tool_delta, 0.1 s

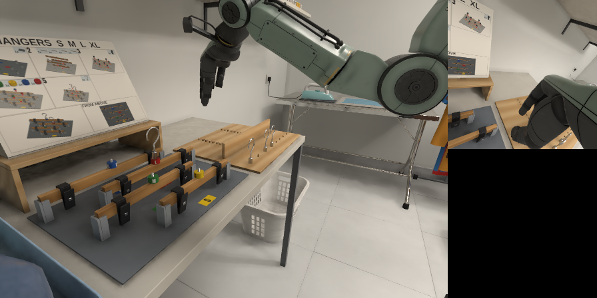R -53 109 701, -20 97 11, -17 -14 98, 14, tips 20 33 149, 21 80 150, 8 52 89, -13 48 80. Base. Camera 346, 1 36 93, 100 -2 0

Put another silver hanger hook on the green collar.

R444523495493509519500t500500500i500500500m499500500r500500500
